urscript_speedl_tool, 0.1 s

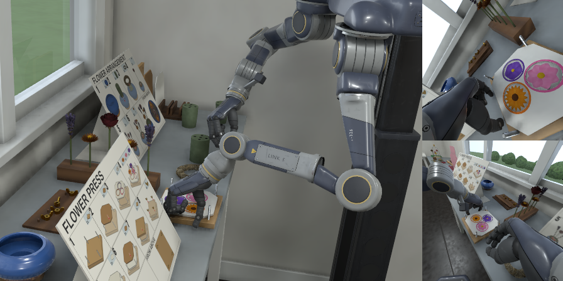R 98 593 1473, 22 88 -42, -89 0 -46, 3, tips 15 38 124, 24 56 125, 6 55 125, -10 40 66, -22 39 60. L -10 709 1234, -3 98 -21, 99 0 -15, 36, tips 15 -12 124, 15 -81 125, 6 -44 74, -10 -41 66, -21 -39 60. Base. Camera 730, 3 37 93, 100 -9 0

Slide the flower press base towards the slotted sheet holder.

speedl(in_tool([0.000, 0.000, 0.000, 0.00, 0.00, 0.00]), a=5) # right
rq_move(249) # right
set_thumb([0.000, 0.000, 0.000]) # right
set_index([0.000, 0.000, 0.000]) # right
set_middle([0.000, 0.000, 0.000]) # right
set_ring([0.000, 0.000, 0.000]) # right
set_little([0.000, 0.000, 0.000]) # right
speedl(in_tool([0.037, -0.001, -0.006, 0.00, 0.00, 0.07]), a=5) # left
rq_move(161) # left
set_thumb([0.000, 0.000, 0.000]) # left
set_index([0.000, 0.000, 0.000]) # left
set_middle([0.000, 0.000, 0.000]) # left
set_ring([0.000, 0.000, 0.000]) # left
set_little([0.000, 0.000, 0.000]) # left
set_base([0.000, 0.000, 0.00])
